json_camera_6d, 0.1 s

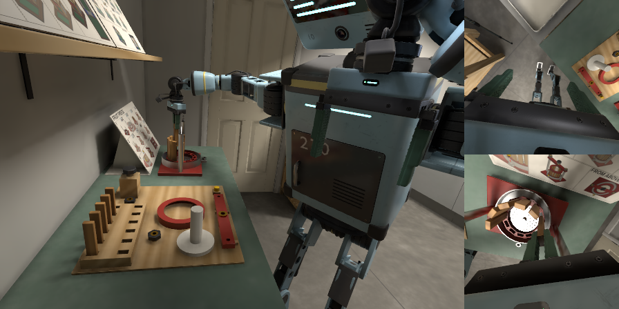R -282 -142 1236, -9 94 34, -62 -31 72, 11. L 176 9 347, -8 94 34, -69 -30 66, 110. Base. Camera 494, 8 -94 -34
{"right": {"position": [-0.282, -0.142, 1.236], "rotation": [-0.778, 0.147, -0.610, -0.622, -0.314, 0.717], "gripper": 0.011}, "left": {"position": [0.176, 0.009, 0.347], "rotation": [-0.722, 0.178, -0.669, -0.687, -0.297, 0.663], "gripper": 0.110}, "base": [0.000, 0.000, 0.000]}

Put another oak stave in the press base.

{"right": {"position": [-0.283, -0.128, 1.240], "rotation": [-0.779, 0.145, -0.611, -0.621, -0.316, 0.717], "gripper": 0.000}, "left": {"position": [0.176, 0.008, 0.347], "rotation": [-0.722, 0.177, -0.669, -0.687, -0.296, 0.664], "gripper": 0.110}, "base": [0.000, 0.000, 0.000]}
